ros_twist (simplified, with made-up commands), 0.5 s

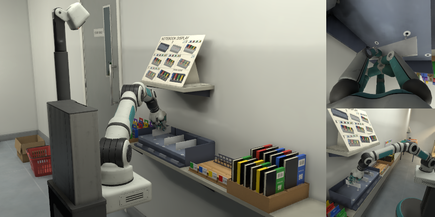R 653 571 117, 47 16 -87, -8 99 14, 2, tips 0 -9 145, -14 4 118, 6 7 145, -6 7 145, 20 7 91. Base. Camera -464 -1158 637, 53 82 -19, 84 -55 -2

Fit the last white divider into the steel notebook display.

twist: {linear: {x: 0.002, y: 0.007, z: -0.019}, angular: {x: -0.10, y: 0.03, z: -0.10}}
gripper: {position: 0.000}
thumb: {thumb_x: 0.000, thumb_y: 0.000, thumb_z: 0.000}
index: {index_x: 0.000, index_y: 0.000, index_z: 0.000}
middle: {middle_x: 0.000, middle_y: 0.000, middle_z: 0.000}
ring: {ring_x: 0.000, ring_y: 0.000, ring_z: 0.000}
little: {little_x: 0.000, little_y: 0.000, little_z: 0.000}
cmd_vel: {linear: {x: 0.000, y: 0.000}, angular: {z: 0.000}}
